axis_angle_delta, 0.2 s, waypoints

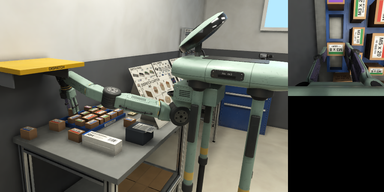R 896 98 78, 2 -26 -97, -100 0 -2, 47. Base. Camera -152 1085 553, 46 -85 -26, -87 -49 4

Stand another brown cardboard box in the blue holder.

position: 0.0 0.0 -1.0; gripper: 3.9
base: 0.0 0.0 0.0
